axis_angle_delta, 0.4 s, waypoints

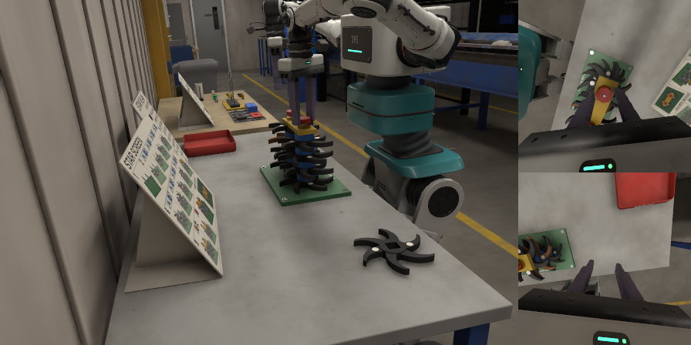R 318 -277 1053, 0 0 -100, -29 -96 0, 52. L 341 98 1011, 0 0 -100, 87 50 0, 47. Base. Camera 657 1160 1272, -16 -92 -35, -98 20 -8

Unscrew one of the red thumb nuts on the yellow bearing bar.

right position: 0.0 0.0 0.0
left position: 0.0 0.0 0.0; rotation: 0.00 0.00 -1.00 51.9
base: 0.0 0.0 0.0
